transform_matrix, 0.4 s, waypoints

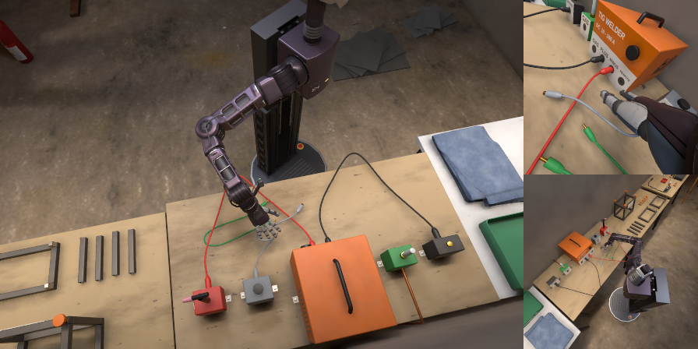R 309 -484 967, -22 23 -95, 97 -9 -24, 41, tips 58 74 73, 29 123 78, 5 132 82, -19 122 82, -41 104 69. Base. Camera 621 -721 2123, -34 27 -90, 67 74 -3
matrix: 0.139 0.966 -0.218 0.309 0.970 -0.089 0.227 -0.484 0.200 -0.244 -0.949 0.967; gripper: 0.041; thumb: 0.058 0.074 0.073; index: 0.029 0.123 0.078; middle: 0.005 0.132 0.082; ring: -0.019 0.122 0.082; little: -0.041 0.104 0.069
base: 0.000 0.000 0.000

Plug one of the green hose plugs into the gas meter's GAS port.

matrix: 0.140 0.965 -0.220 0.310 0.970 -0.089 0.227 -0.485 0.200 -0.245 -0.949 0.967; thumb: 0.057 0.073 0.073; index: 0.029 0.123 0.077; ring: -0.019 0.124 0.079
